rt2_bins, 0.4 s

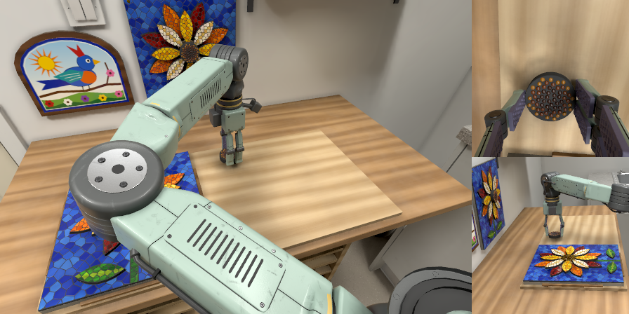R 765 28 46, 0 0 -100, -100 -8 0, 56. Base. Camera 243 180 485, 72 -24 -65, -31 -95 1

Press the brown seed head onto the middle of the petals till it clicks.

0 115 168 164 128 128 128 161 128 128 128
